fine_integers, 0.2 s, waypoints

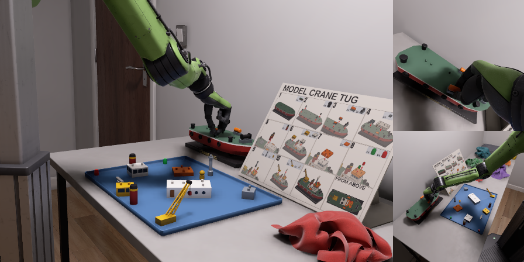R 494 -475 94, 1 -1 -100, 56 -83 1, 1, tips 15 40 123, 20 61 126, 6 51 123, -10 43 56. Base. Camera -889 -443 397, 98 2 -22, 3 -100 2
49413,-47499,9422,29988,9149,54,117,1506,3960,12308,2014,6060,12612,557,5094,12280,-992,4341,5568,0,0,0

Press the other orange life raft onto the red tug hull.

49333,-47564,9078,29994,9116,-31,0,2089,6073,11396,1985,3810,11606,642,5258,12315,-991,4349,5571,3,0,1
